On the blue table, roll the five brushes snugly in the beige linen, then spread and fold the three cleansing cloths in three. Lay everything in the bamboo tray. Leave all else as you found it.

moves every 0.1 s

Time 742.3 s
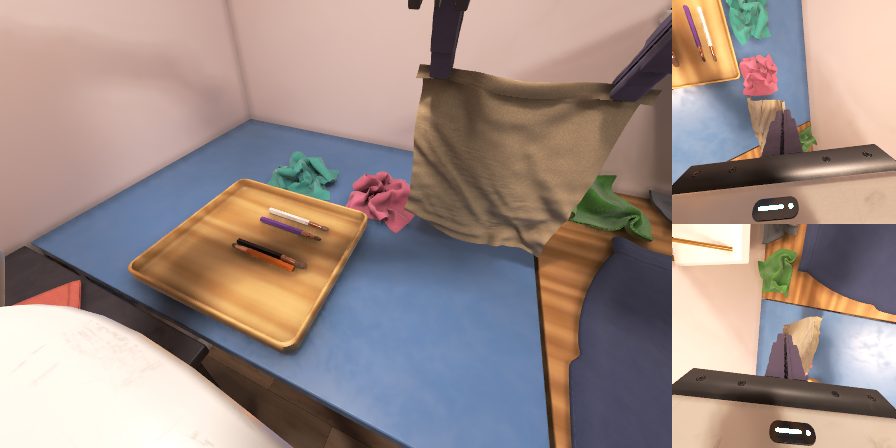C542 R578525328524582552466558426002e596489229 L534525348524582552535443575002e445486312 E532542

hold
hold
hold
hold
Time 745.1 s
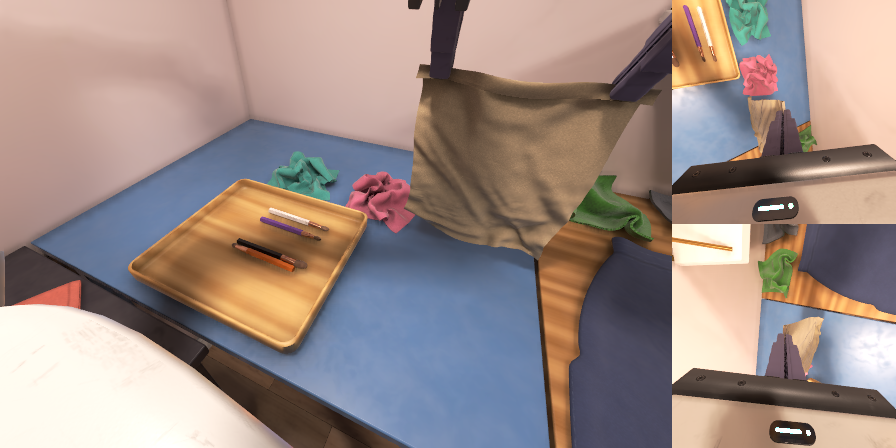C542 R578525328524582552466558426002e596489229 L534525348524582552534443575002e445486312 E532542

R502506501499500501500 L501506501499500501500
R502512501497500501500e501502502 L502512501498500501500e503500501
R501520497496500502500e503503501 L501520497496500502500
R497526491495500503500e506506500 L497525491495500502500
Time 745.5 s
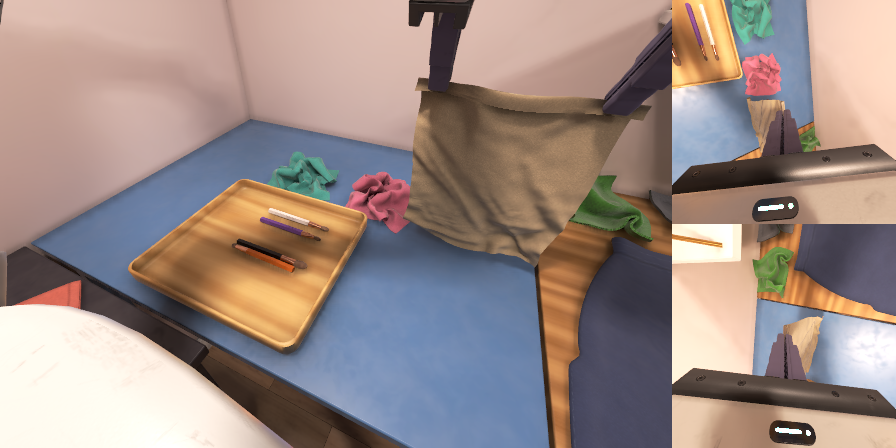C542 R578530327523584549465554424002e597490229 L535530347522584549536446576002e446487312 E532542

R494530483493500503500e508507499 L494530484493500503500
R490532477492500504500e509507497 L490533478492500504500
R487533474491500504500e509507497 L487533473491500504500
R487533472490500504500e508507498 L487533472490500504500
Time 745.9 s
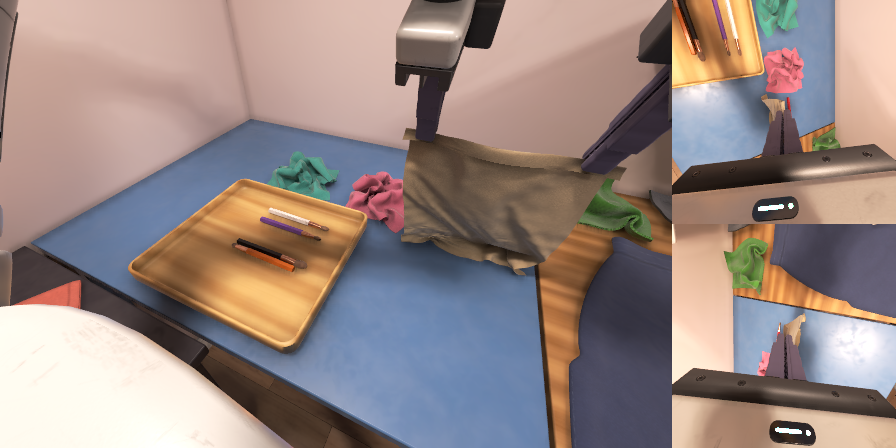C542 R574544318518590539462543418002e601493228 L531544338518590539538457582002e444490315 E532542

R487533472490500505500e508507498 L487533472490500505500
R488533472490500505500 L487533472490500505500
R487533471489500505500 L487532471490500505500
R486533471489499505500 L486532471489500505500
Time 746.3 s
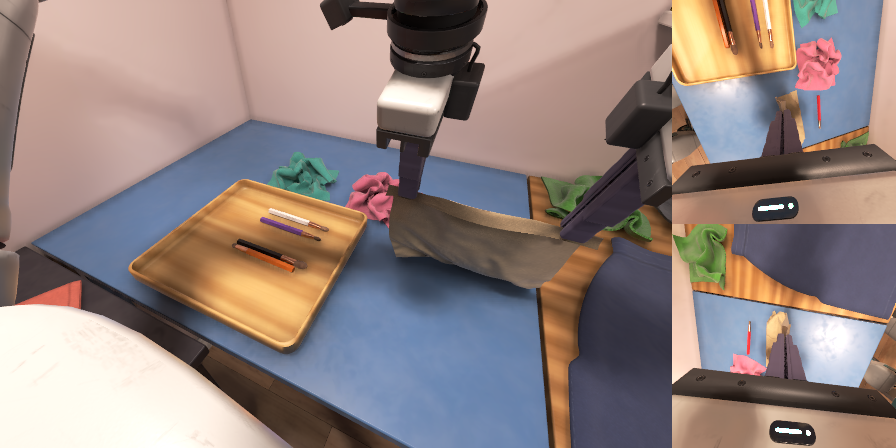C542 R568559306512596525459528413002e604497228 L525559326512596525540472587002e443493318 E532542

R486532471489500505500 L486532471488500505500
R486532471488500506500e505510503 L487532471488500506500e502510507
R486532471487500506500e504510505 L487532471487500506500e504510506
R486531470486500506500e505513506 L486531470486500506500
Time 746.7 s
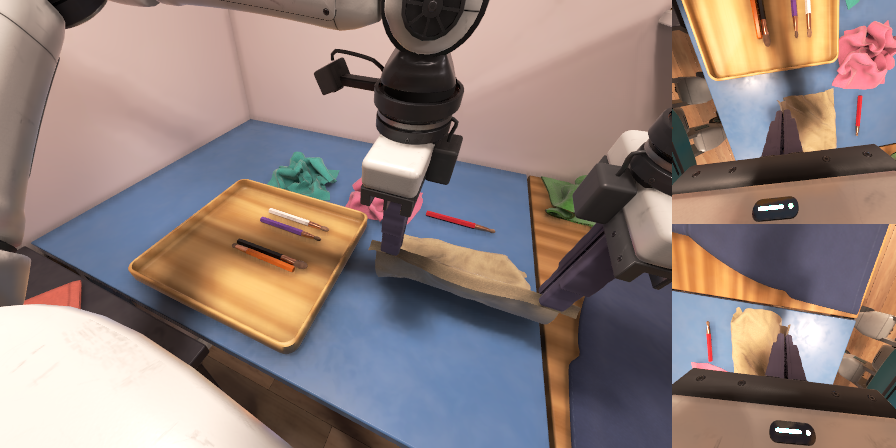C542 R562573293504600508458509410002e607502229 L519573313503600507542492590002e443498321 E532542

R486530470486500507500e505515507 L485530470486500506500
R486529470486500507500 L486530470486500507500
R486528469486500507500 L486528469486500507500
R486526469486500506500 L486526469487500506500
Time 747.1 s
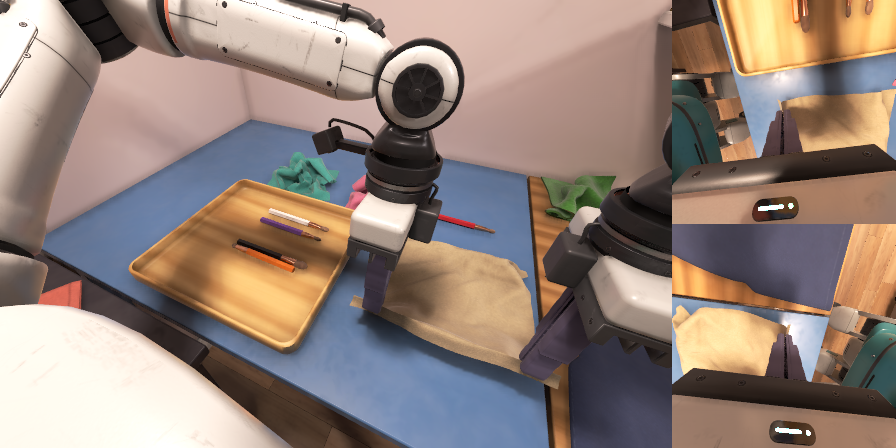C542 R556587279493599486458485410002e609509232 L513586299493599486542515590002e445506325 E532542

R487523471489500505500 L487523471489500505500
R488521475492500504500e503511503 L488521475491500504500e503512505
R491518482497500502500e502505500 L491518482497500501500
R494515488502500499500 L494515488503500498500
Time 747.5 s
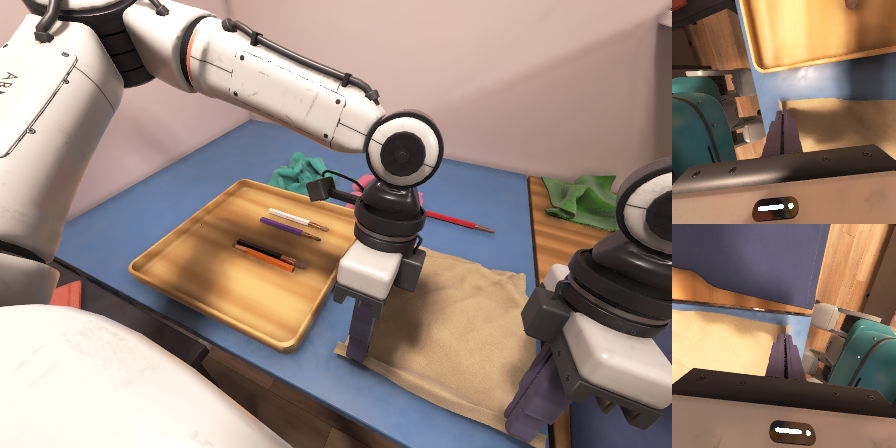C542 R551596268488596474460472413002e610514233 L508596288488596475540528587002e447511328 E532542

R497511494508500496500 L497511493508500496500
R499508497512500495500 L499508497511500495500
R500505499513500495500 L500506499512500494500
R500504500512500495500 L500504500511500494500
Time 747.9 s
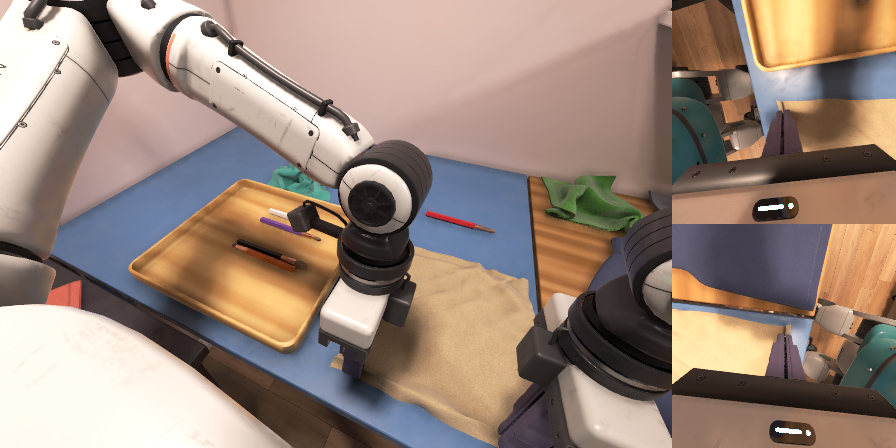C542 R550600266495599490458489410002e612512230 L507600286495599490542512590002e448507326 E532542

R500503501509500496500 L500503501509500496500
R500502501506500497500 L500502500506500497500
R500501500 L500501500503500499500
L500501500501500500500e502495497
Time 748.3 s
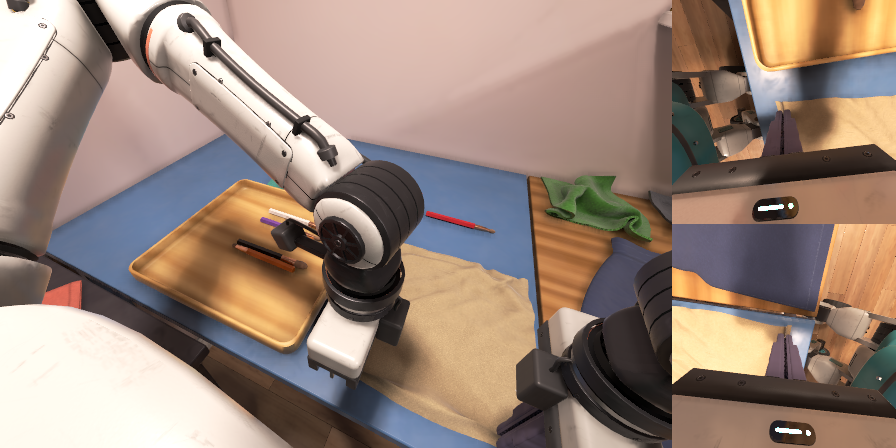C542 R550601266500600500458500409002e611510229 L507601286500600500542500591002e449504325 E532542

R500501500500500500500 Le501497498
hold
R500501500500500500510 L500501500500500500510
R500501499500500500504 L500501500500500500504
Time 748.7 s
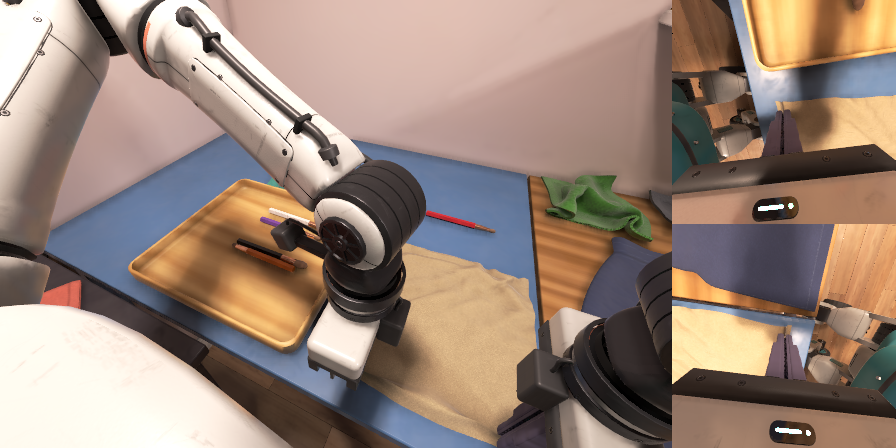C542 R550600266500600500458500409002e611510229 L507600286500600500542500591002e449503324 E532542

R500501498500500500512 L499501499500500500512
R499501497 L498501497
R498501496499500500522 L498501496500500500518
R498501495e498496501 L498501496
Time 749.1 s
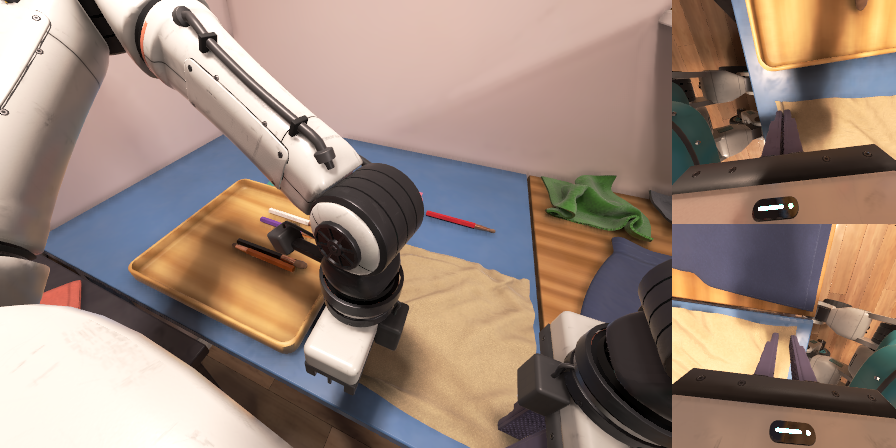C542 R550600265500600500458500409026e611509229 L506600285500600500542499591010e449502324 E532542

R498501495 L498501496500500500518
R498501496500500500503 L498501496
hold
L499501499
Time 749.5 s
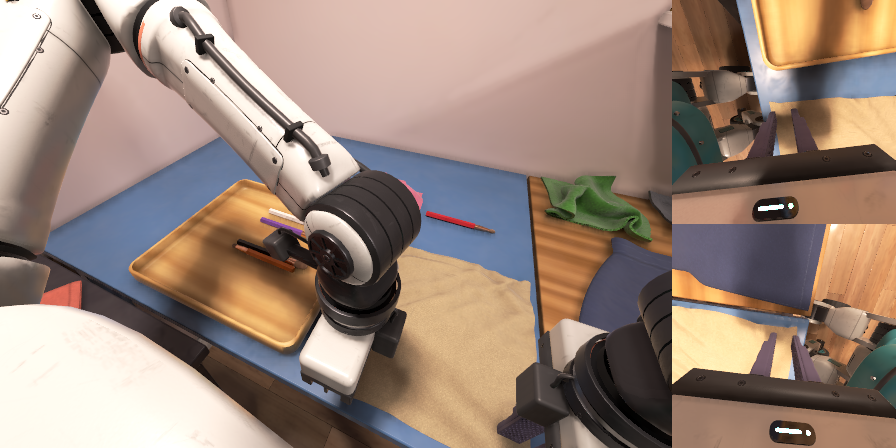C542 R549601264500600500458500409028e611508229 L506601284500600501542499591028e450502324 E532542

R500501499
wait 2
R500497500 L500497500
R501493500 L500492501
R503487502 L502487504
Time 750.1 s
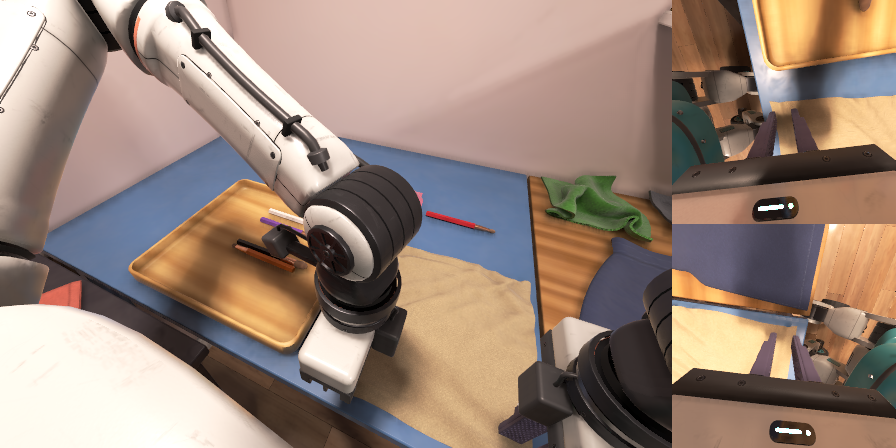C542 R549599264500600500458500409028e611508228 L505599284500600500542499591028e449502323 E532542

R506483503 L505484508499500500500
R512482505 L509484516499500499500
R518482507 L513485523
R523483508 L517488529499500498500e492503501
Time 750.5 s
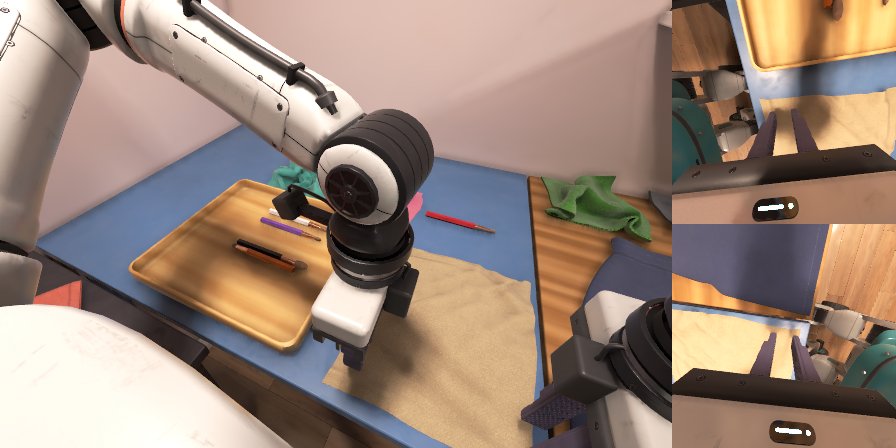C542 R554592266500600500458500409028e613507223 L509592291502600499542500591028e445502323 E532542

R526485509 L519490533499500498500
R526486509 L519490535499500498500
R527486509 L519490535499500498503
R527486510e504499487 L520491535500500498500
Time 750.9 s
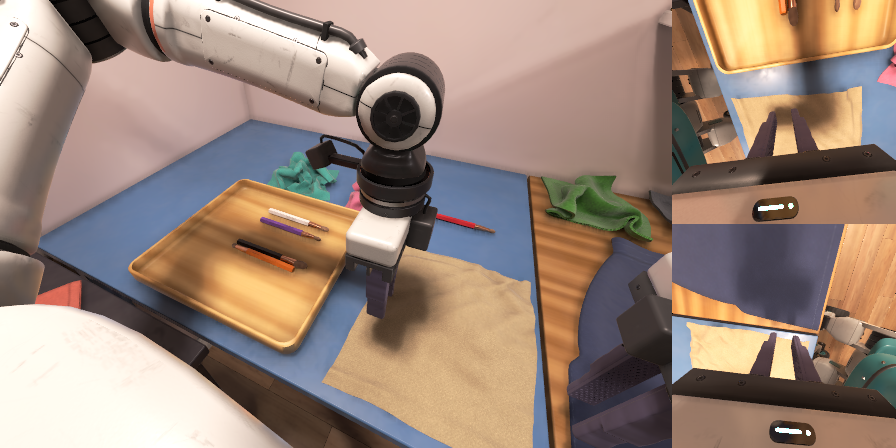C542 R566585270500600500458500409028e617508215 L518587306504600497542501591028e443505325 E532542

R526486510e502498489 L521492535500500497500e506503502
R524488509e502500493 L522494534500500497500e509504502
R522491510e502501495 L523497533500500497500e513506503
R520494510 L526501532500500497500e517507503
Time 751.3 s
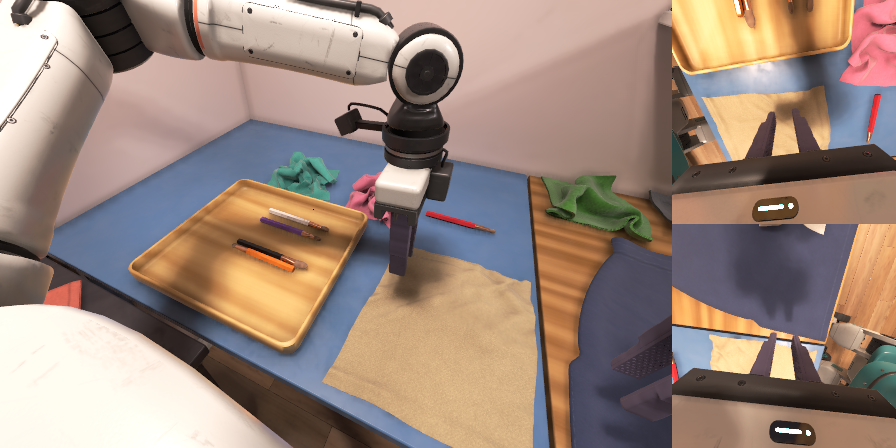C542 R576579274500600500458500409028e618508211 L527585321508600496542501591031e447507326 E532542

R517496510 L528503531500500497500
R516498510 L528505531500499497500
R516498511 L528505531501499496500
R516498511 L529505530501500496500
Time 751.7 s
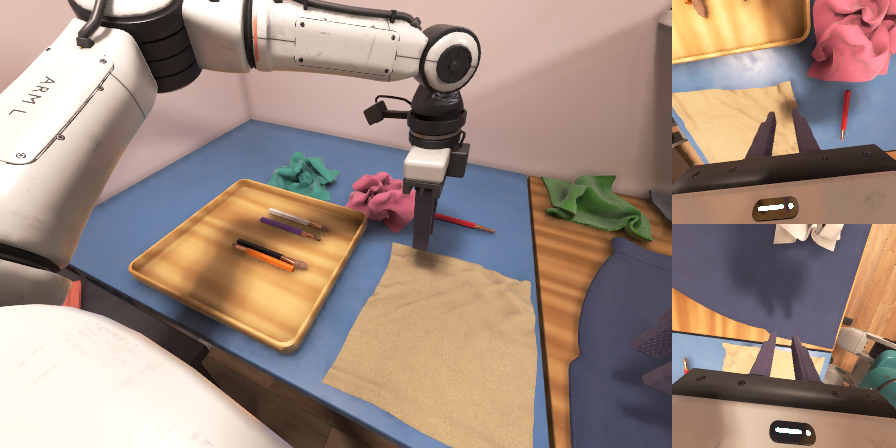C542 R584578279500600500458500409028e618509212 L540586335512599495542499591031e457512328 E532542

R515498510 L529506530500500497500e527511499
R515498510 L529506530500500497500e529511497
R515498510 L529505530501500496500e529514496
R515499509 L527505528501500496500e530515495
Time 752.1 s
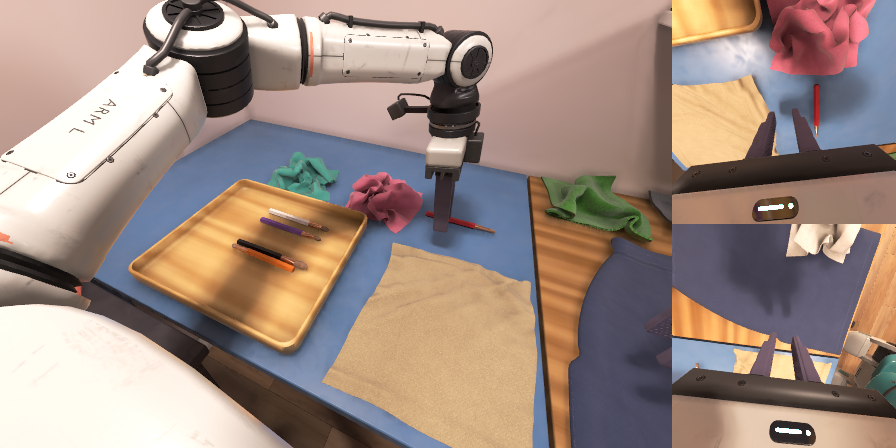C542 R591577283500600500458500409028e618510213 L552589348517598494542498591031e470518327 E532542

R513499508 L525505526501500497500
R510498507 L519504520501500498500
R507499505 L513503513501500498500
L507501507
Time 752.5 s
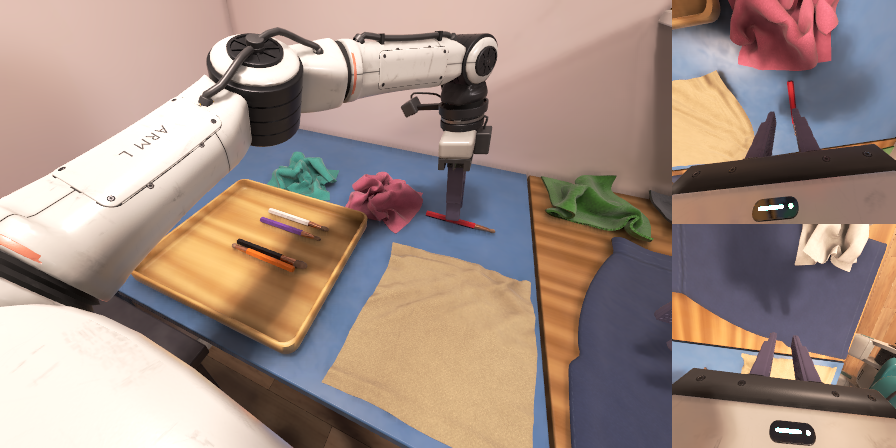C542 R595576286500600500458500409028e618510215 L560590357520598494543497590031e482525323 E532542

R501500500
hold
L500499500500499500500
hold
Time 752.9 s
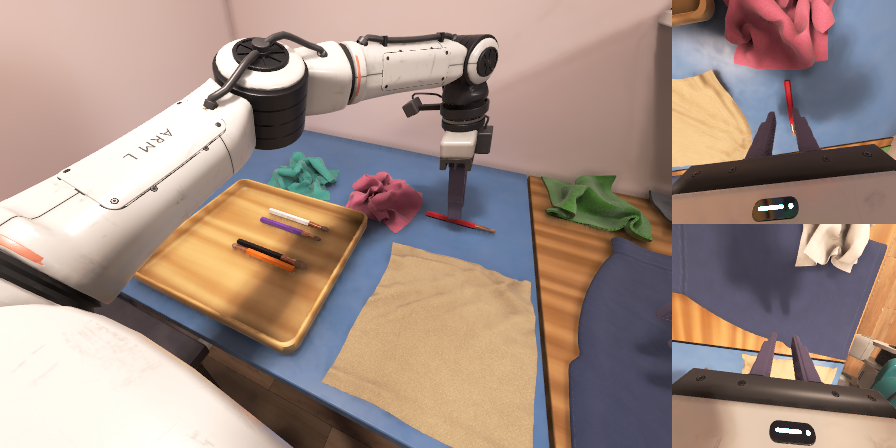C542 R596576286500600500458500409028e618510215 L561590358520598494542497591031e483525323 E532542

hold
hold
hold
L501503502
L502507504
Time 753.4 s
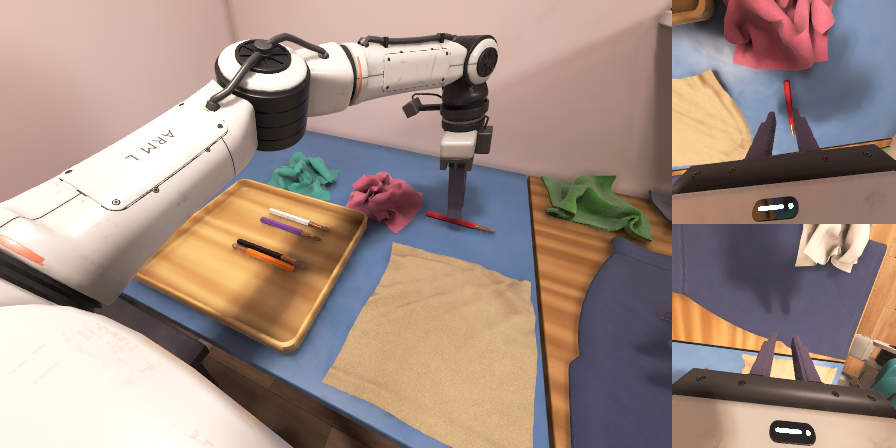C542 R596576286500600500458500409028e618510215 L561591358520598495542497591031e483525323 E532542

L503511505
L503513506
L502514505
L502514503
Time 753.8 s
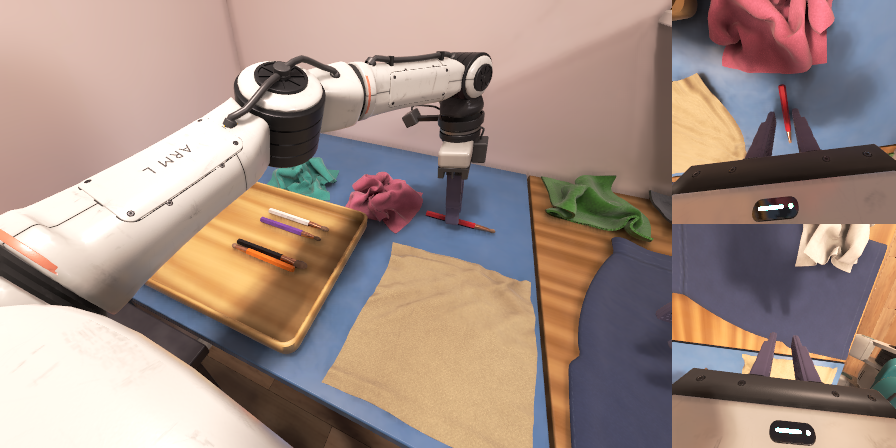C542 R596576286500600500458500409028e618510215 L562597360520598494542497591031e486529322 E532542

L501511502
L500508501
hold
hold
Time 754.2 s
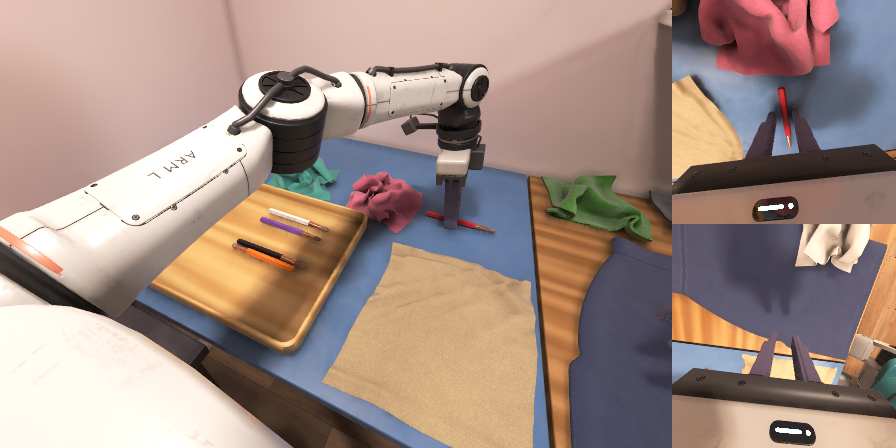C542 R596576286500600500458500409028e618510215 L562600360520598494542497591031e487532322 E532542

hold
hold
L500500500500500500495
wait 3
L500500500500500500495
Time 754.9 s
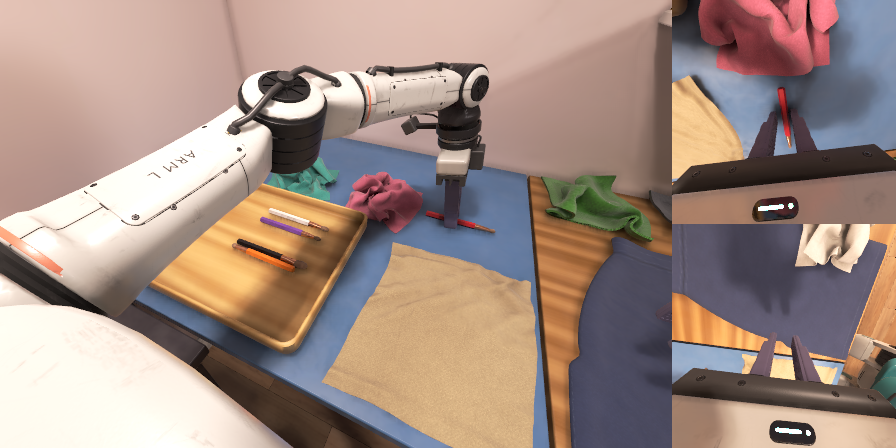C542 R596576286500600500458500409028e618510215 L562600360520598494542497591026e487531322 E532542

hold
L500500500500500500495
hold
L500500500500500500495
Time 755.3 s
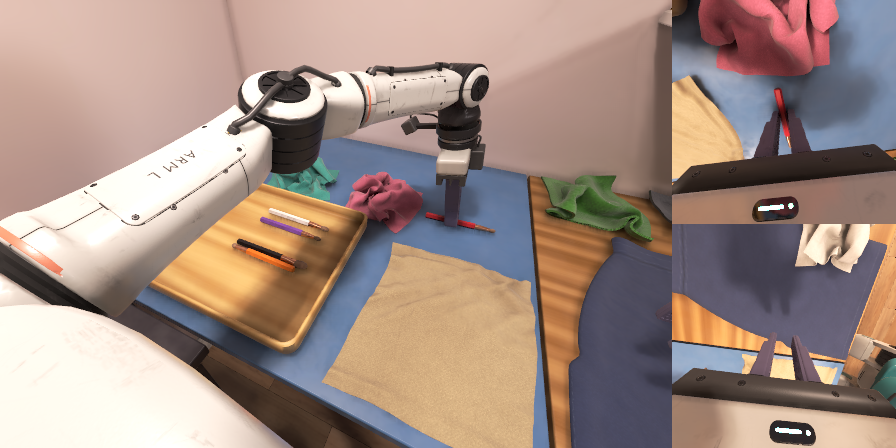C542 R596576286500600500458500409028e618510215 L562600360520598494542497591016e487531322 E532542

hold
L500501500500500500497
hold
L500501500500500500497
L500501500500500500497
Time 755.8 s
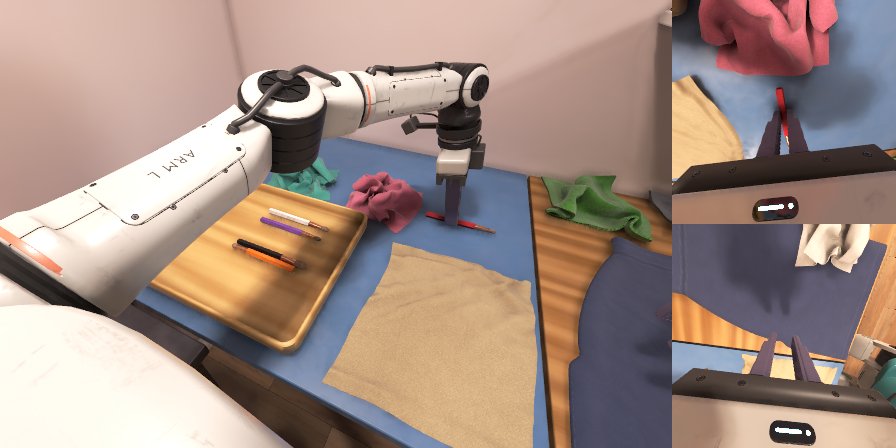C542 R596576286500600500458500409028e618510215 L563600361520598495542496591012e487531322 E532542

L500501500500500500497
L500501500500500500497
L500501500500500500497
L500500500500500500497
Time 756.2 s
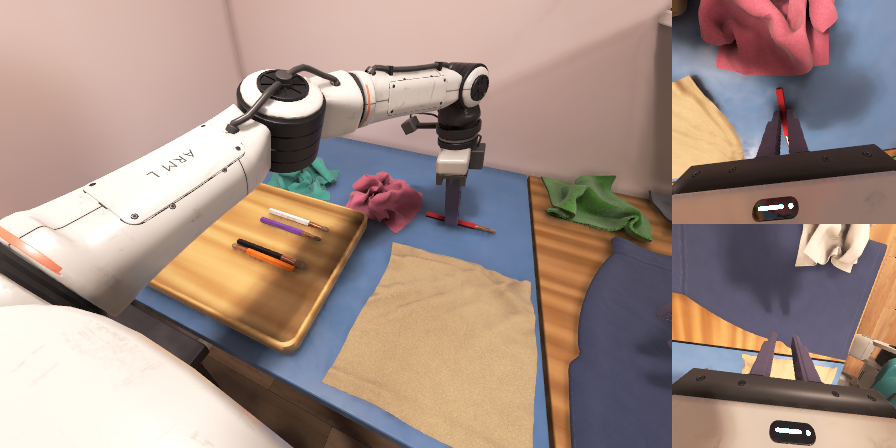C542 R596576286500600500458500409028e618510215 L563600361520598495542496591012e486531322 E532542

L498495499500500500497
L494489497499500500497
L488483496499500500497
L482480494e474479509
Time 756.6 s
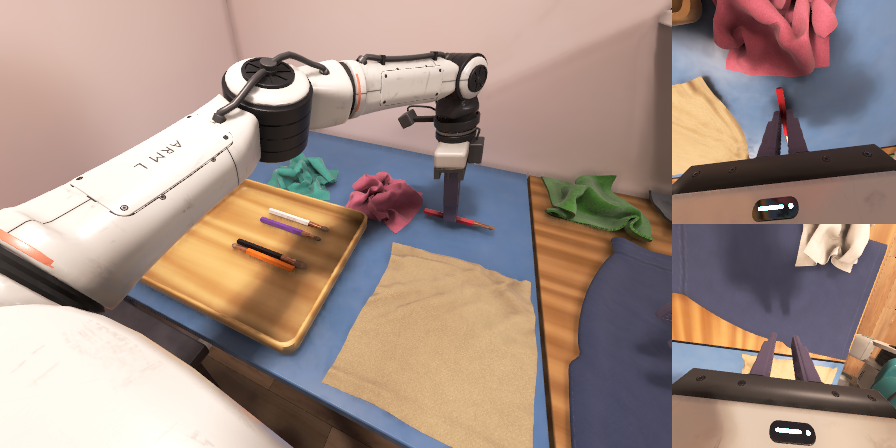C542 R596576286500600500458500409028e618510215 L560595360520598494542497591011e482528324 E532542

L474482493
L466486493
L461489493
L460490492
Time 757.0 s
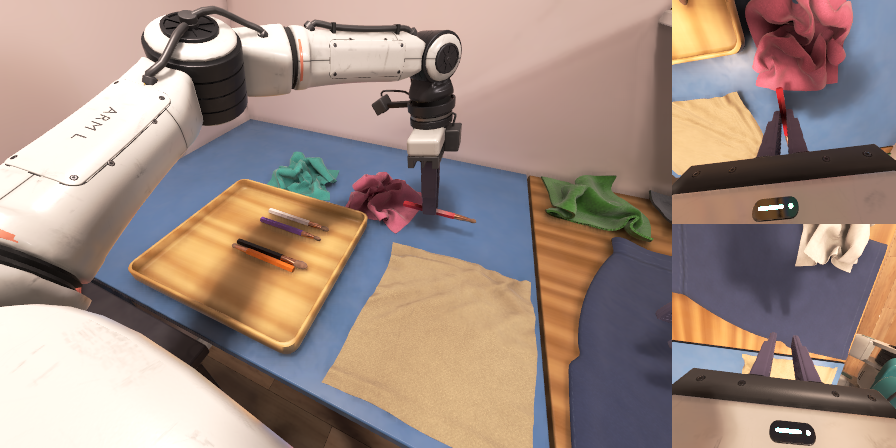C542 R596576286500600500458500409028e618510215 L546589356521598495542496591011e463520329 E532542

L460491492498501501500
L459492493e461492501
L458494493
L458496494499500501500
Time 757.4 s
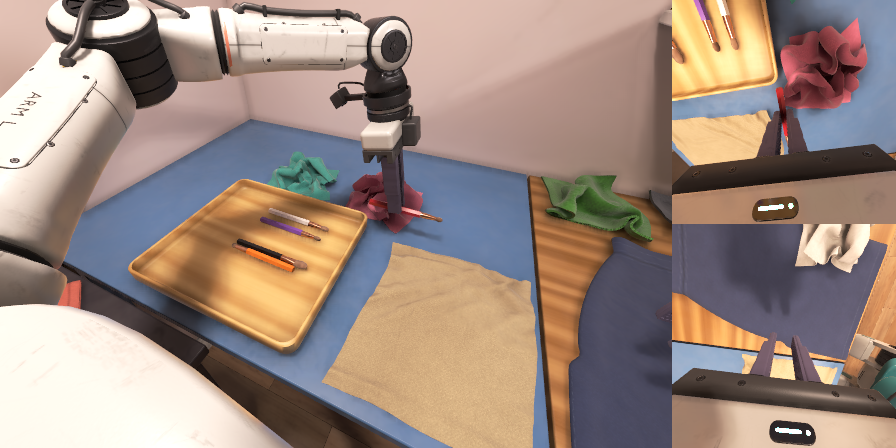C542 R596576286500600500458500409028e618510215 L528585353520598494542497591011e444517330 E532542

L458499495
L459500495
L459501495499500501500e462503492
L458502495e463503490
